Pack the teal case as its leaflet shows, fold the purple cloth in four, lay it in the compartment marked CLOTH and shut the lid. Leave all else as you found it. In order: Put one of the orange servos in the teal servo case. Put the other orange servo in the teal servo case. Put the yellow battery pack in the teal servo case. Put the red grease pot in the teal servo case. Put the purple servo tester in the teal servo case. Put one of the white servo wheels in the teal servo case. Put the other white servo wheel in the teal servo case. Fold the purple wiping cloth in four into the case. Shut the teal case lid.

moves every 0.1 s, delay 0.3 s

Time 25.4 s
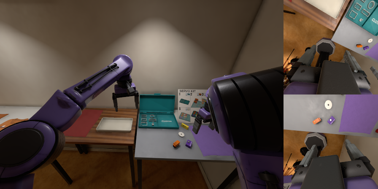C528 R581602338500600500597500524094e536518273 L480576350500600500597500524094e444546279

hold
B500500497
B500500490
B500500478
R501500499 B500500466
R502500499 L502500500 B500500454
L503500500 B500500445
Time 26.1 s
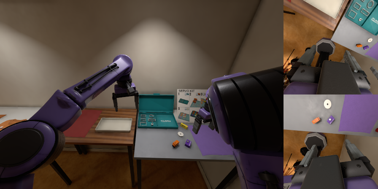C528 R581601338500600500597500524094e536518273 L480576350500600500597500524094e445546279

R502500499 B500500436
B500500429
B500500422
B500500418
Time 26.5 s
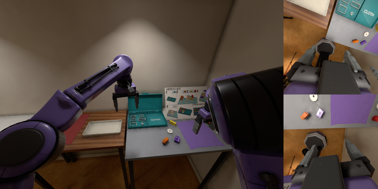C528 R582601337500600500597500524094e536518273 L480576351500600500597500524094e445546279

B500500414
L501499500 B500500413
B500500412
B500500414
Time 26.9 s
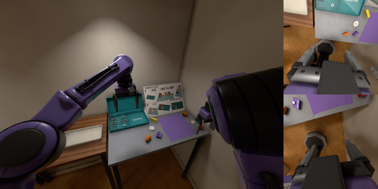C528 R582602337500600500597500524094e536518273 L480576351500600500597500524094e445546279

L500500499 B500500417
B500500422
B500500428
B500500435
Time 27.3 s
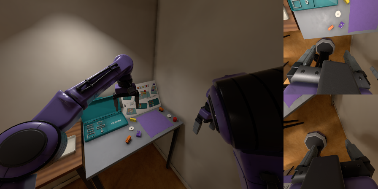C528 R582602337500600500597500524094e536518273 L481576351500600500597500524094e445546279

B500500444
B500500454
L498500500 B500500465
R498499500 B500500476
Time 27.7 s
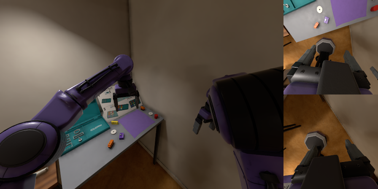C528 R582602337499600500597500524094e536518273 L481576351500600500597500524094e445546279

R498499501 B500500488
L497500500 B504500502
R498500501 B515500518
B529501536
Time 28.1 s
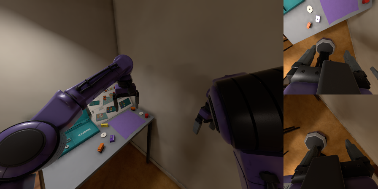C528 R581602337499600500597500524094e536518273 L480576351500600500597500524094e445546279

L496502504 B543502551
R496502506 B554503564
R496501504 L496502503 B561504571
R497499502 B565504577
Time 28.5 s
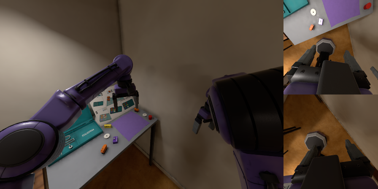C528 R581601338499600501597501524094e535518274 L480575351500600500597500524094e443546280

L498499498 B565505576
B562504572
B555503564
B545502551
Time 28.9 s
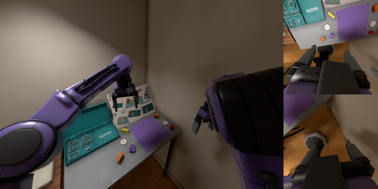C528 R581602338500600500597500524094e536518273 L480576350500600500597500524094e444545278

R502499497 L502498497 B532502538
L503498496 B517501521
R503499495
R504499495 L504498496
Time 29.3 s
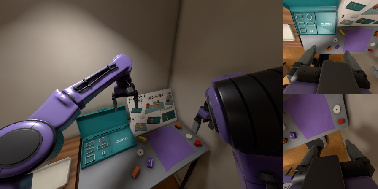C529 R581602338500600499597500524094e536518272 L480576350500600499597500524094e444545277

hold
hold
hold
hold
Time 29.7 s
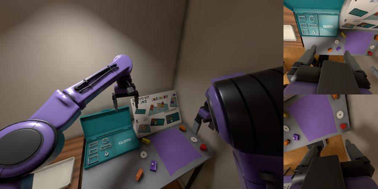C528 R581601338500600500597500524094e535518274 L480575351500600500597500524094e444546279

hold
hold
hold
hold
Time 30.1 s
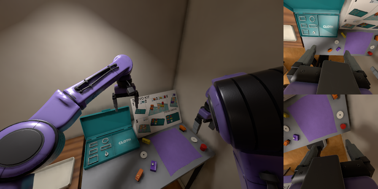C528 R581602338500600500597500524094e536518273 L480576350500600500597500524094e444546279

R499502502500500500460 L500502499500501500460
R500509513500498500460 L503513491500503500460
R501519526500495500460 L508527480500507500461
R501531542500491500479 L512544469500513500500
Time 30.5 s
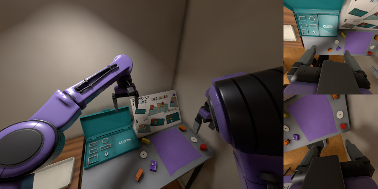C528 R581602338500600500597500524085e536518273 L480576350500600500597500524073e444545279

R500539553500488500500 L514556462500518500500e451499496
R500545560500484500500 L516563456500524500500e455508499
R500548564500482500500 L518567452499528499500e461516503
R500550566501480500500 L518568451499531499500e469521505
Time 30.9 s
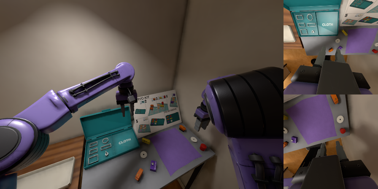C528 R582609348500600499595501531034e541522283 L483587343499600500599501514034e432543277

R501550566501481500500 L519569450499532499500e475525507
R501549562501482499500 L518569451499532500500e482529509
R501548556501485499500 L519569451499530500500e488531511
R500547543502489500500 L518567453499527500500e493531511
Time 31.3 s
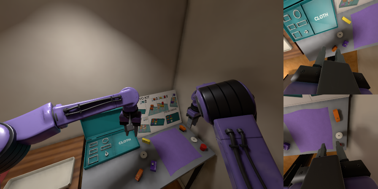C528 R582624368500600499587501550034e548534300 L488608328500600500598500482034e421548278

R500543530502493500500 L516564457500523500500e497531511
R500533516 L512558467500517500500e500530510
R500520508 L508551477500511499500
L504536487
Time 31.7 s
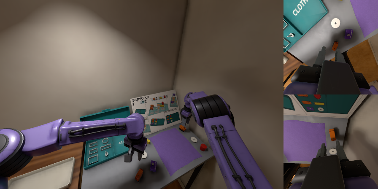C528 R582639383500600499579501561034e554551311 L494630313500600500588500453034e418558281

L501522494
L500509498500501500500
hold
hold
